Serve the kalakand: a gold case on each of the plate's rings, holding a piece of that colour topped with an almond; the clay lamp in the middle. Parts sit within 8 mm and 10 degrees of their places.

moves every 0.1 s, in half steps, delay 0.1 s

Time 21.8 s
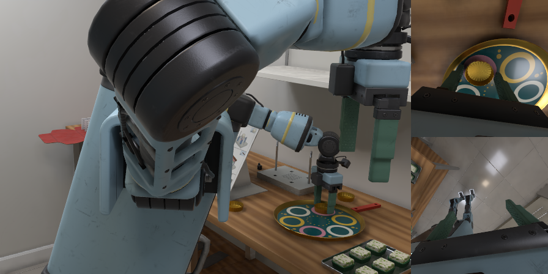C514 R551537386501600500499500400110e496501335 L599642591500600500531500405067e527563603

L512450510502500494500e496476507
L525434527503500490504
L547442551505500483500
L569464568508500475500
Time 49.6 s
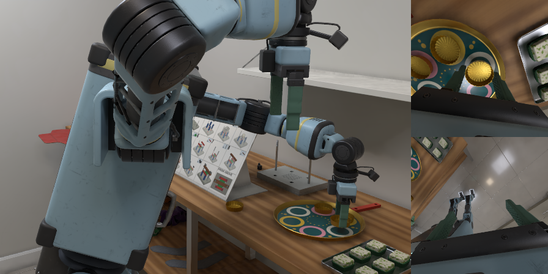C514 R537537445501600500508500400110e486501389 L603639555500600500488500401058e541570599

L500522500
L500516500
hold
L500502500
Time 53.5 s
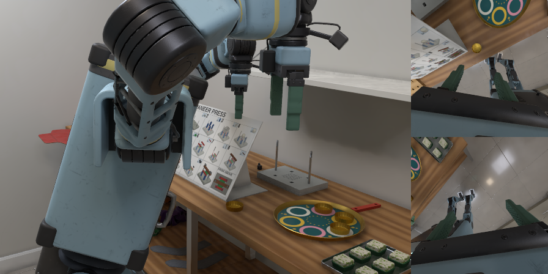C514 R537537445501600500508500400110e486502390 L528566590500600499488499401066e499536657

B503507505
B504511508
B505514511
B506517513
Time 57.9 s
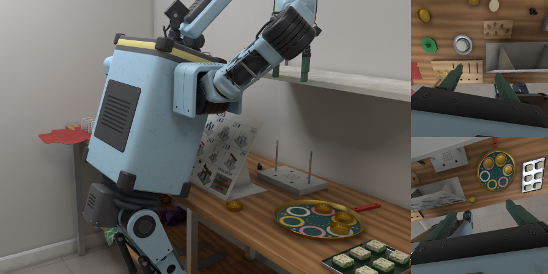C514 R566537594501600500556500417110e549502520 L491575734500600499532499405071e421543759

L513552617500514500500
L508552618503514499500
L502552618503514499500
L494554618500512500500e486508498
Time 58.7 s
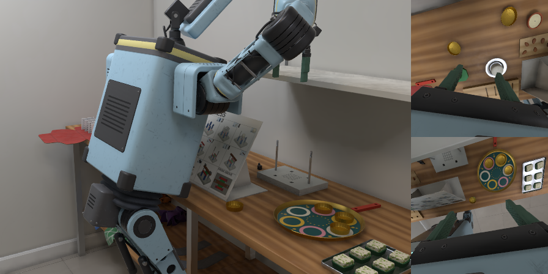C514 R566537594501600500556500417110e549502520 L489599782500600499514499401071e416551758

L478592588501510498500
L483602574503508499500
L486606556502506501500
L492604537500504500500e525526500
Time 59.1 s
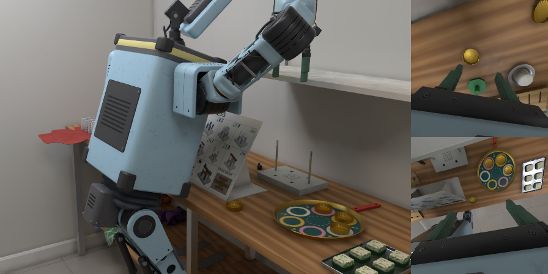C514 R566537594501600500556500417110e549502520 L483623800499600499507499400071e420557758

L496580520501502498500
L499548508
L500526500
L503508499
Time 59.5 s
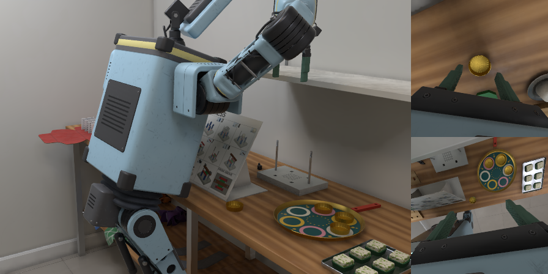C514 R566537594501600500556500417110e549502520 L482635803500600500506500400071e423560758

hold
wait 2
L500500500
L500508500
L498520499
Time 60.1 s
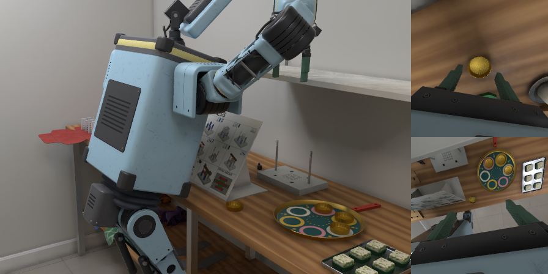C514 R566537594501600500556500417110e549502520 L482636803500600500506500400071e423561758

L496530499
L496534501
L499532502
L500524500
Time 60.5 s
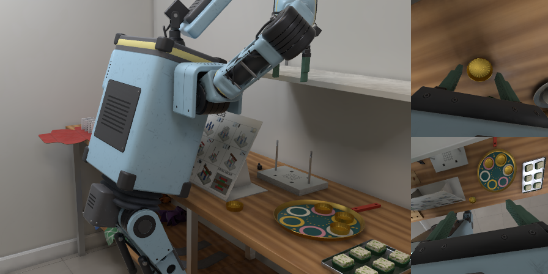C514 R566537594501600500556500417110e549502520 L482642803500600500506500400071e424563758

L500514500500500500497
hold
hold
L500500500500500500497
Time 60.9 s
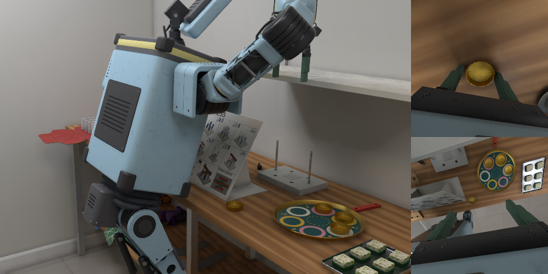C514 R566537594501600500556500417110e549502520 L482645803500600500506500400068e425564758

hold
L500500500500500500497
hold
L500500500500500500497
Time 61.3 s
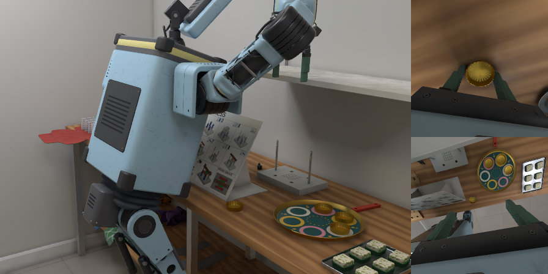C514 R566537594501600500556500417110e549502520 L482645803500600500506500400062e425564758

hold
L500500500500500500497
hold
hold
L500490500
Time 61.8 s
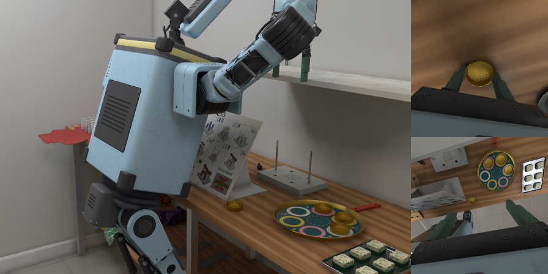C514 R566537594501600500556500417110e549502520 L482645803500600500506500400058e425564758

L500476500
L501450490
L504420476500502500500
L508402456
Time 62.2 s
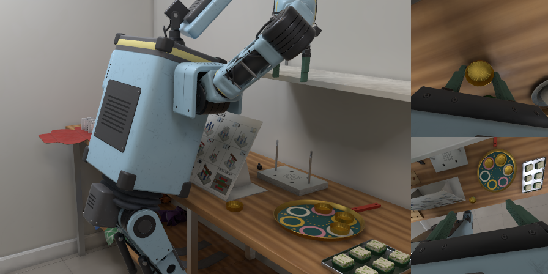C514 R566537594501600500556500417110e549502520 L483631800500600500505500400058e421560758

L511402434500502500500
L514408416499502502500e468468496
L515416408499504502500e476472496
L517420402e486476498
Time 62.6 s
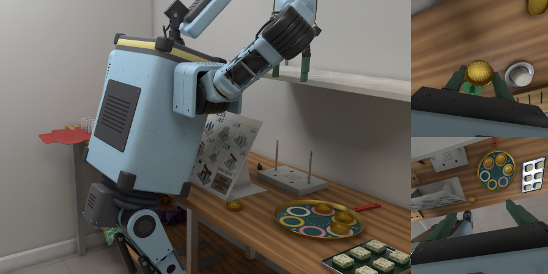C514 R566537594501600500556500417110e549501520 L486614784500600500503500400058e413553757

L517424400500502500500
L519424401500504500500
L517426400
L518424399497504501500
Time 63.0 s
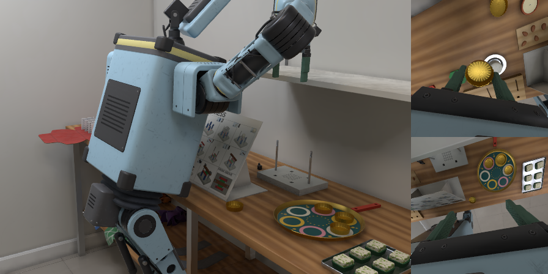C514 R566538594501600500556500417110e549501520 L490597762500600501501501400058e413550757

L520426399
L520426399497502501500e546472508
L520426399499504502500
L518426403
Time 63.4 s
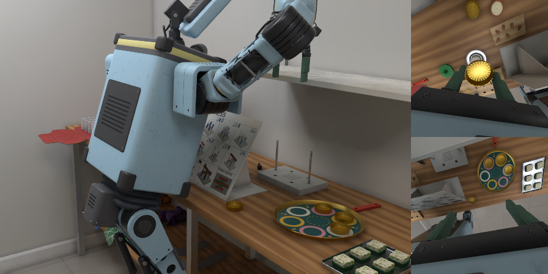C514 R566538594501600500556500417110e549502520 L494580740500600501499501400058e422544759

L517430409498504499500
L514444425
L510464449e537464495
L507480471e516466495
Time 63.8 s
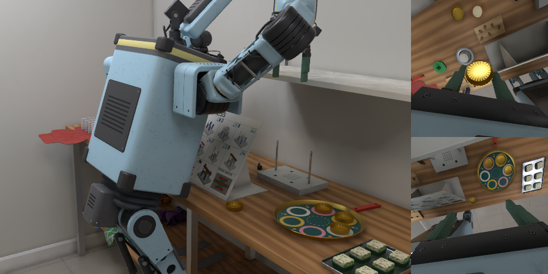C514 R566537594501600500556500417110e549502520 L497567723500600501497501400058e433537759

hold
L501498498
hold
L500500500
